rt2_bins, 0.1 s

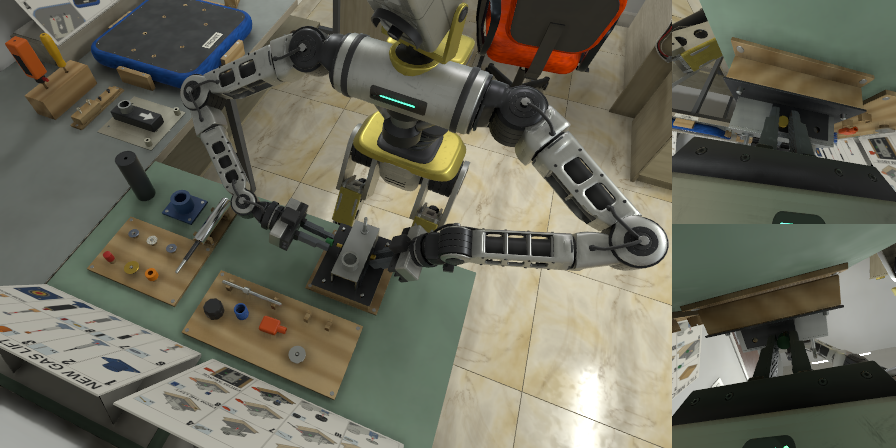R 309 -57 830, -7 98 -17, -100 -8 0, 17. L 299 68 830, 5 -68 -73, 100 8 -1, 14. Base. Camera 766 188 1665, -51 -25 -83, -45 89 1

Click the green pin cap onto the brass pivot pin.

0 128 130 129 129 129 128 255 128 128 128 128 128 128 255 128 128 128
